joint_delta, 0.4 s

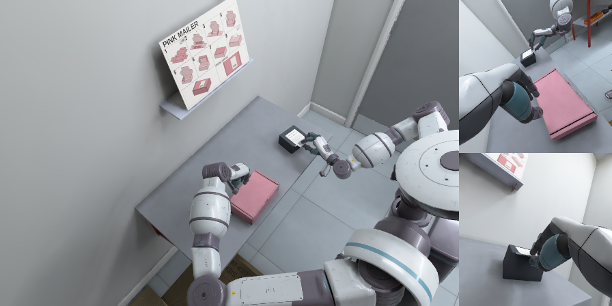R joints 41 71 -82 124 -50 -84 131, 552 -375 937, 80 -14 -59, 51 -38 78, 4, tips 22 44 153, 30 65 155, 6 73 155. L joints 83 48 -78 103 101 -61 -41, 622 90 1032, -1 0 -100, -2 100 0, 28, tips 22 -33 153, 30 -82 155, 6 -82 154. Torso joints 549. Base. Camera 167 591 2212, 42 -41 -81, -75 -66 -5

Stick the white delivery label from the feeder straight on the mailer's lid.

R500500500500501501501496t503526489i499484492m501489495 L500500500500500500500499t500500500i500500500m500501500 B500500500
